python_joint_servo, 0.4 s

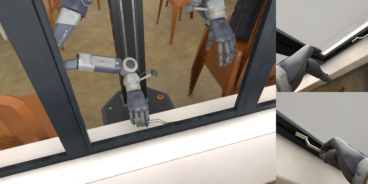R joints 37 51 -127 102 -16 -77 105, 443 -67 662, 31 0 -95, 95 -1 31, 0, tips 16 49 121, 22 57 126, 4 50 124, -12 52 121, -27 51 109. L joints 85 42 -74 139 40 -101 25, 359 255 864, 0 0 -100, -100 0 0, 96, tips 15 12 123, 21 -106 124, 4 -106 125, -13 -107 122, -28 -104 102. Torso joints 468. Camera 1018 -199 1382, -72 14 -68, 25 97 -6
right.servo_j([0.653, 0.896, -2.215, 1.775, -0.285, -1.338, 1.825])
right.gripper.move(0.000)
right.move_thumb(0.016, 0.049, 0.121)
right.move_index(0.022, 0.057, 0.126)
right.move_middle(0.004, 0.050, 0.124)
right.move_ring(-0.012, 0.052, 0.121)
right.move_little(-0.027, 0.051, 0.109)
left.servo_j([1.486, 0.727, -1.296, 2.425, 0.706, -1.756, 0.443])
left.gripper.move(0.096)
left.move_thumb(0.015, 0.012, 0.123)
left.move_index(0.021, -0.106, 0.124)
left.move_middle(0.004, -0.106, 0.125)
left.move_ring(-0.013, -0.107, 0.122)
left.move_little(-0.028, -0.104, 0.102)
torso.move(0.468)

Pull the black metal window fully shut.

right.servo_j([0.667, 0.881, -2.238, 1.824, -0.282, -1.379, 1.819])
right.move_thumb(0.022, 0.080, 0.100)
right.move_index(0.019, 0.030, 0.113)
right.move_middle(0.004, 0.042, 0.119)
right.move_ring(-0.012, 0.048, 0.119)
right.move_little(-0.026, 0.051, 0.109)
left.servo_j([1.491, 0.725, -1.299, 2.429, 0.704, -1.755, 0.441])
